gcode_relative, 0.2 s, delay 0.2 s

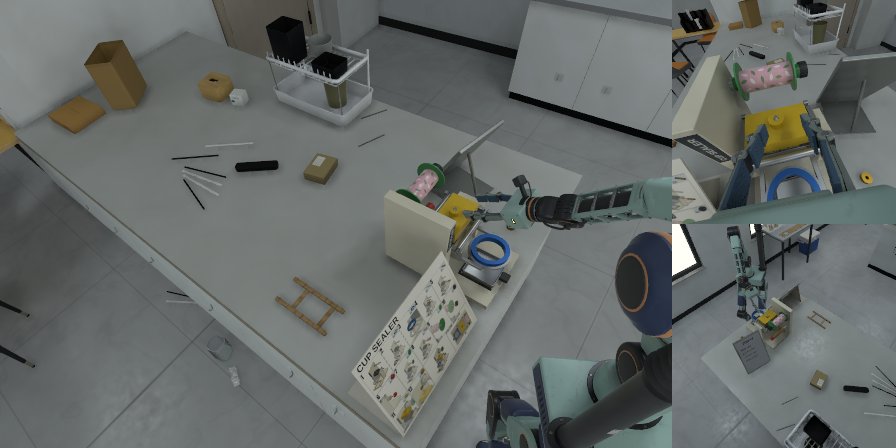R 513 288 291, 52 64 -57, 82 -56 11, 58. Base. Camera -302 489 1243, 60 17 -78, 13 -98 -11

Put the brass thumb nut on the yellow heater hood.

G91 G1 X8.7 Y-16.0 Z-5.8 A-3.3 B-2.1 C7.4 S58.3
